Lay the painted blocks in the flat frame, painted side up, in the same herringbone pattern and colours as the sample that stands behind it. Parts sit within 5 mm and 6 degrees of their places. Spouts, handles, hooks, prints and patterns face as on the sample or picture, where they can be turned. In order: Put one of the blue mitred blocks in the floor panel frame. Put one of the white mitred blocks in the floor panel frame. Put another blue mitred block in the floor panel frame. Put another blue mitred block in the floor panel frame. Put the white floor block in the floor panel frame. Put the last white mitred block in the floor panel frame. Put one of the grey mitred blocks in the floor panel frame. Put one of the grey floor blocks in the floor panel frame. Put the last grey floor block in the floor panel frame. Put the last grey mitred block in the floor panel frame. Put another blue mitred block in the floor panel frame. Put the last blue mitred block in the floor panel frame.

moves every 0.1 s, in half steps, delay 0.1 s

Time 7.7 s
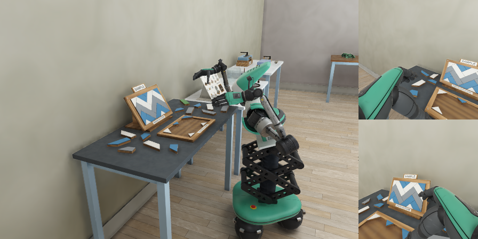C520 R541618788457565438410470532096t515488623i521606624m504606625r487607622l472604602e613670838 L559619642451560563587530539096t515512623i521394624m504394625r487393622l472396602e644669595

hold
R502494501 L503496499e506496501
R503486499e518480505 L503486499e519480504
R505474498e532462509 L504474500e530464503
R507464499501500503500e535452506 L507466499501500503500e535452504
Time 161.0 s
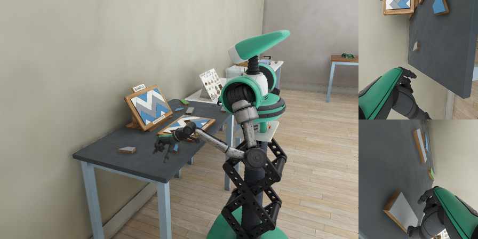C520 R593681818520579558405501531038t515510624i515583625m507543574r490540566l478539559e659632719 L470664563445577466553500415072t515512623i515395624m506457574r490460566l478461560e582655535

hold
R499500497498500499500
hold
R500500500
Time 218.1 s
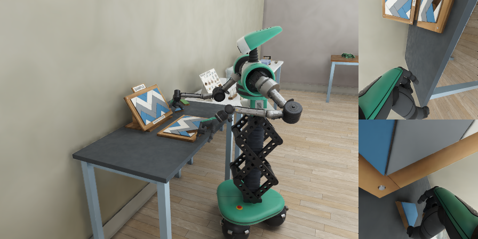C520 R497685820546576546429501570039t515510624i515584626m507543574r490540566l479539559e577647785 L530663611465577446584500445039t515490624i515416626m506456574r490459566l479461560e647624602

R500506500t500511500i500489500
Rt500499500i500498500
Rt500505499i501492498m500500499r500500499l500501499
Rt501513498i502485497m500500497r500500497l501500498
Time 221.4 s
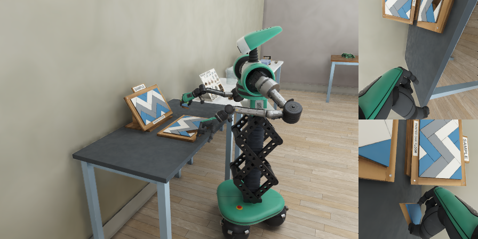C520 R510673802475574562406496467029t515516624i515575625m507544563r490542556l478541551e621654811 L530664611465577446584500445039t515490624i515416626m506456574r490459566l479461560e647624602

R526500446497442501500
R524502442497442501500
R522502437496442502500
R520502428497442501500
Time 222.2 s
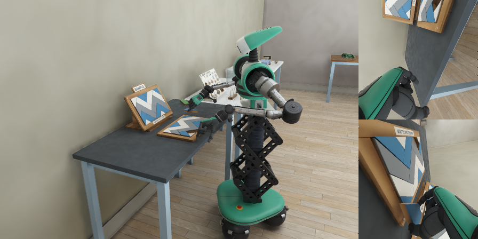C520 R520673767434574515471493405029t515516624i515575625m507544563r490542556l478541551e622629835 L530664611465577446584500445039t515490624i515416626m506456574r490459566l479461560e647624602

R509500395496450500500
R504500387497454501500
R503500382497458501500e436552450
R502498379497460498500e433554439
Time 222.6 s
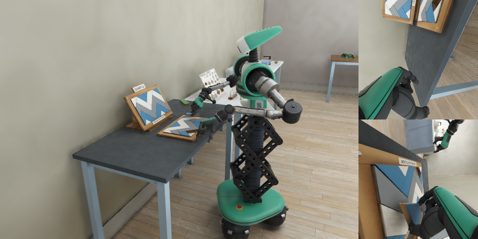C520 R522674746433574492502491400029t515516624i515575625m507544563r490542556l478541551e612633831 L530663611465577446584500445039t515490624i515416626m506456574r490459566l479461560e647624602

R499498380497464498500
R497498379496466500500
R497500376496470500500
R495502382498472499500
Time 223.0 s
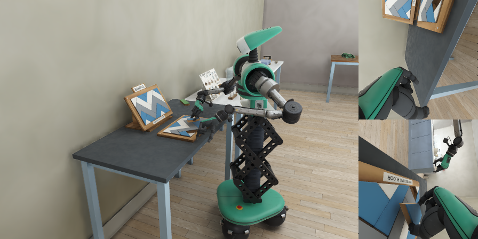C520 R522674719439574472530489405029t515516624i515575625m507544563r490542556l478541551e597643817 L530664611465577446584500445039t515490624i515416626m506456574r490459566l479461560e647624602

R497510392498476499500
R496514413498482499500
R498512443498488499500
R499508474
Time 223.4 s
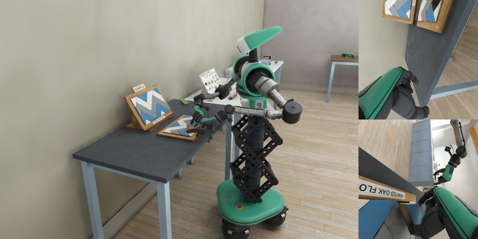C520 R521676693446574460548487413029t515516624i515575625m507544563r490542556l478541551e584648798 L530664611465577446584500445039t515490624i515416626m506456574r490459566l479461560e647624602

R499504493
R500500500499500502500
hold
hold
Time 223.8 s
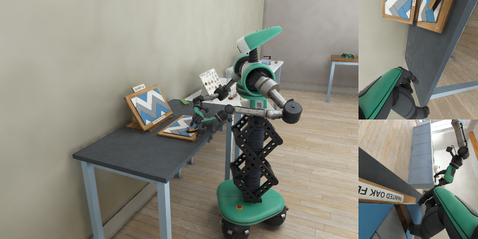C520 R521677691446573458549487414029t515516624i515575625m507544563r490542556l478541551e583648797 L530663611465577446584500445039t515490624i515416626m506456574r490459566l479461560e647624602

hold
R496506500502506497500
R494512499501510494500
R497514498
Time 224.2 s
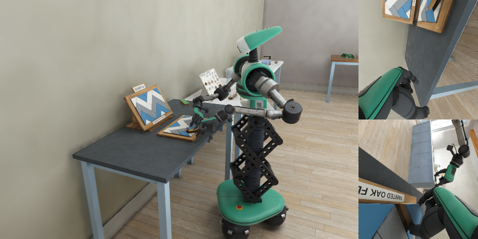C520 R520678691446575461545486412029t515516624i515575625m507544563r490542556l478541551e584649796 L530664611465577446584500445039t515490624i515416626m506456574r490459566l479461560e647624602

R499514502
R498508503
R494502506502502501500
R495500504506502501500
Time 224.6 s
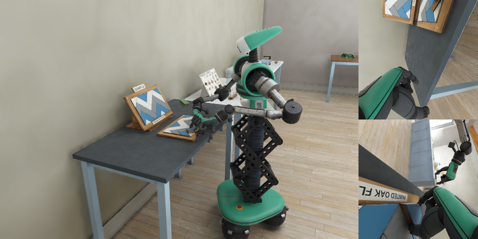C520 R520680691446575461545486412029t515516624i515575625m507544563r490542556l478541551e584649796 L530664611465577446584500445039t515490624i515416626m506456574r490459566l479461560e647624602

R498502499510500503500
R500504496516500504500
R503504495519500506500
R503504495512500511500
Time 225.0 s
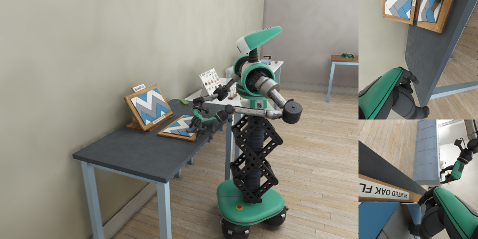C520 R520681691443577470544498410029t515516624i515575625m507544563r490542556l478541551e581648794 L530664611465577446584500445039t515490624i515416626m506456574r490459566l479461560e647624602

R504502498502500513500
R503500499498500508500
hold
hold
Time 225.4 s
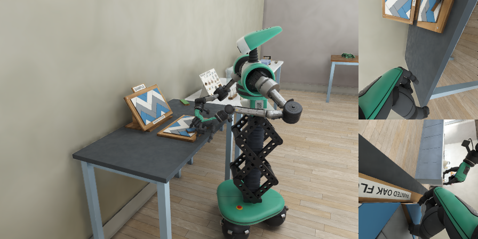C520 R520681691439573471544501410029t515516624i515575625m507544563r490542556l478541551e582648795 L530664611465577446584500445039t515490624i515416626m506456574r490459566l479461560e647624602

hold
R500502500t500510499i501490499r500501500
Rt500499500i500499500r500500499
Ri500501500r500499500
Rt500499500i500501500r500499500
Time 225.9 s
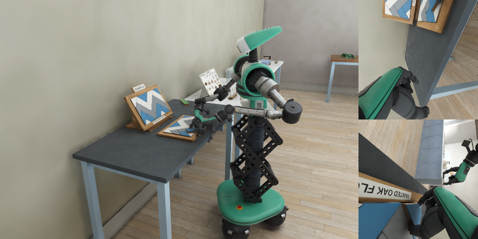C520 R520682691439573471544501410031t515514624i515576625m507544563r490542556l478541551e582648795 L530664611465577446584500445039t515490624i515416626m506456574r490459566l479461560e647624602

R500496500t500499500i500502500
R502492501t500498500i500502500r500501500
R502484501t500495500i500506500m500499505r500499502l500500503
R503474499t500499500i500503500m500500506r500499506l500499503
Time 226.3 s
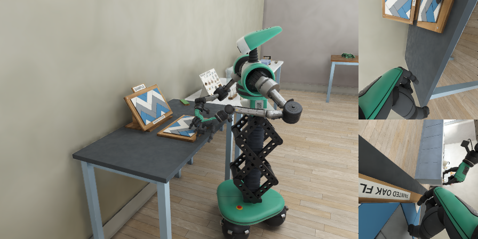C520 R520680691439573471544501410035t515512624i515580625m507544564r490541557l478541552e582648795 L530664611465577446584500445039t515490624i515416626m506456574r490459566l479461560e647624602

R511460493500508500500t500495500i500507500m500501507r500499505l501498506
R524452486501520498500t500490500i500511500m500500506
R543444474502536497500t500489500i500511500m500499505r500500502l500500503
R556438465500548496500r500500502l500500502e527536444
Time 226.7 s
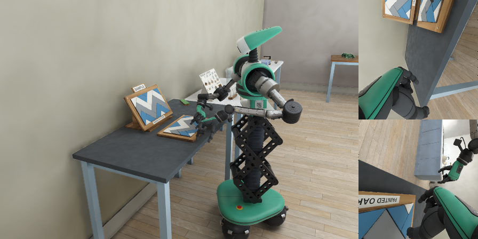C520 R525670688436575480531501405050t515503624i514591626m507543573r490540562l478539557e583650792 L530664611465577446584500445039t515490624i515416626m506456574r490459566l479461560e647624602

R560436463500552496500r500500502e530538423
R556440465499550497500r500500502
R540454474499538497500r500500502l501500501
R524472486499524497500r500500502
